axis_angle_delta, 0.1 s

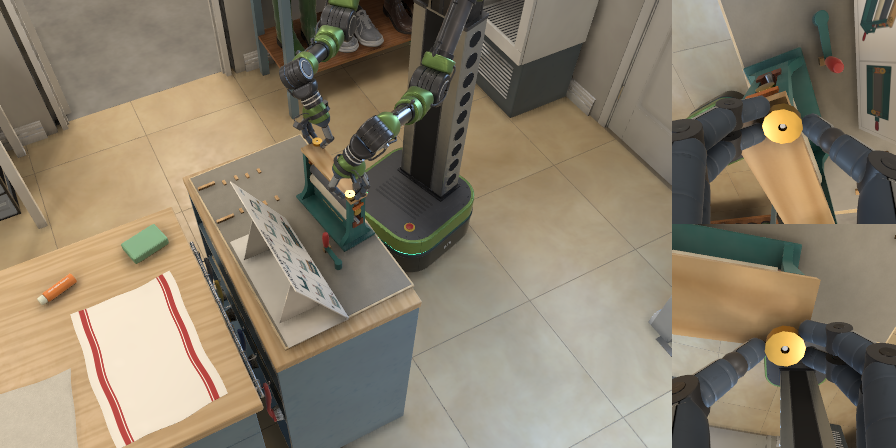R 629 121 1105, 0 -2 -100, 10 -99 2, 25, tips 0 -22 144, 12 19 145, -12 20 146. L 705 343 1105, -1 0 -100, 83 -55 -1, 24, tips 0 22 144, 12 -19 145, -12 -20 145. Base. Camera 1569 1249 2571, -41 -46 -79, -73 68 -2

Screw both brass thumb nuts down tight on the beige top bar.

right position: 0.0 0.0 0.1; rotation: 0.02 0.01 1.00 27.0; gripper: 2.0; thumb: 0.0 0.4 0.0; index: 0.0 -0.3 0.0; middle: 0.0 -0.4 -0.1
left position: 0.1 0.0 0.1; rotation: 0.00 -0.04 1.00 26.5; gripper: 2.0; thumb: 0.0 -0.4 -0.1; index: 0.0 0.3 0.0; middle: 0.0 0.3 0.0
base: 0.0 0.0 0.0
